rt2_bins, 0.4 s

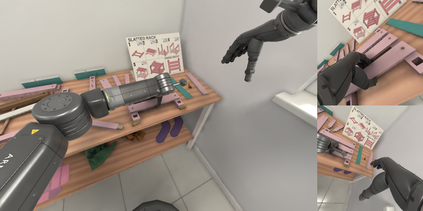R 467 -328 1088, 0 0 -100, 100 0 0, 96, tips 15 -12 123, 21 106 124, 4 106 125, -13 107 122, -28 104 102. L 624 -92 823, 4 1 -100, -98 -21 -4, 47, tips 16 -18 124, 21 -81 126, 4 -79 125, -13 -79 122, -28 -74 109. Base. Camera 164 -18 1263, 69 -14 -71, -17 -99 3

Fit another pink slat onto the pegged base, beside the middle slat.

0 128 128 128 128 128 128 0 128 128 128 128 128 128 128 128 128 128 128 128 128 128 128 127 128 133 128 128 128 94 127 135 128 128 124 128 128 122 128 128 123 128 129 122 128 128 128 128
